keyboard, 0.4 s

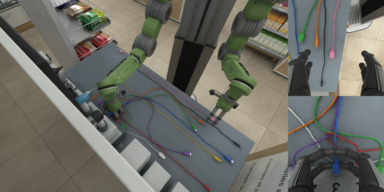R -160 799 379, -2 100 2, 72 3 -69, 0, tips 19 -8 131, 18 4 130, -18 13 130, -18 -15 130. L 396 753 359, 0 100 0, 62 0 79, 126, tips 18 74 147, 18 -74 147, -18 -74 147, -18 74 147. Base. Camera 821, 0 85 52, 100 -1 0

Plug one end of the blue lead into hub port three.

R> a3 r1 s3
